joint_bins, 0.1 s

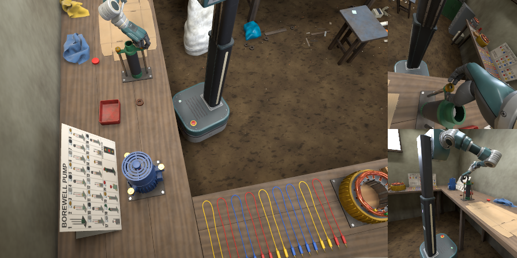R joints 53 44 -74 108 99 -79 -78, 354 -53 1030, -1 1 -100, -72 70 1, 27, tips 15 26 124, 24 67 125, 6 68 125, -10 40 66, -22 39 60. Torso joints 896. Base. Camera 603 885 2036, -23 -37 -90, -88 48 3

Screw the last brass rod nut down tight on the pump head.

128 128 128 128 128 128 128 68 128 130 129 128 126 128 128 127 128 128 128 128 128 128 128 128 128 128 128
